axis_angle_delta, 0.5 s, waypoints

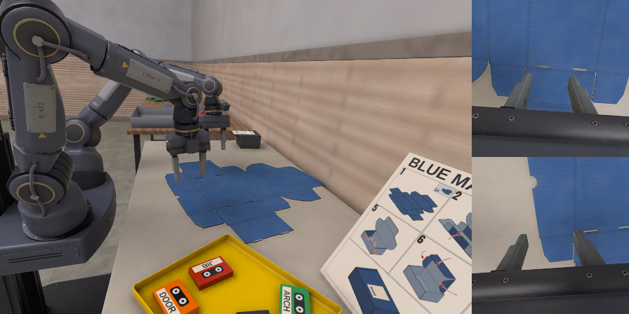R 410 -188 106, 7 1 -100, 98 17 7, 64. L 540 35 114, 4 -26 -97, -98 -17 0, 50. Base. Camera 303 -879 397, 31 89 -32, 95 -31 6

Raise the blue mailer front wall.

right position: -0.8 4.5 -3.7; rotation: 0.91 -0.41 0.06 0.2
left position: 2.5 -7.9 -4.6; rotation: -0.33 -0.94 0.08 0.2
base: 0.0 0.0 0.0
